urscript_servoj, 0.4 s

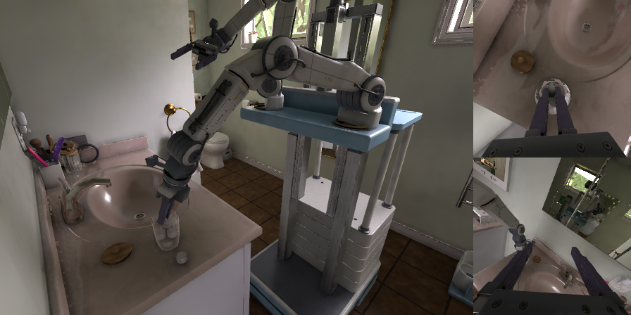R joints 44 -15 146 91 62 32, 630 -227 1373, 88 38 -30, 47 -82 33, 80. L joints -17 67 71 33 30 109, 842 -54 967, 19 -34 -92, -87 -49 0, 12. Torso joints 883. Camera 1033 484 1382, -60 -69 -40, -76 65 0
servoj([0.7723, -0.2659, 2.5500, 1.5862, 1.0810, 0.5611]) # right
rq_move(0) # right
servoj([-0.2922, 1.1630, 1.2325, 0.5768, 0.5255, 1.8984]) # left
rq_move(217) # left
set_torso([0.883])

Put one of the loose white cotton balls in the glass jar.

servoj([-0.2949, 1.2011, 1.2033, 0.5846, 0.5182, 1.8924]) # left
rq_move(153) # left
